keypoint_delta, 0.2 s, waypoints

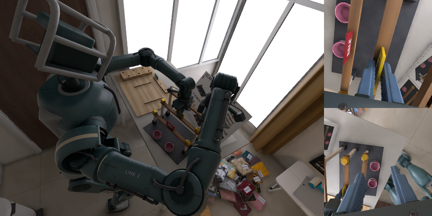R 199 490 354, 1 100 0, -46 0 -89, 41. L 151 674 569, 0 100 0, 74 0 67, 11. Base. Camera 869, 6 74 67, 100 -8 0

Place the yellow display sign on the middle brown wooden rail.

R500500500 L500501500507500506494500495 B500500500
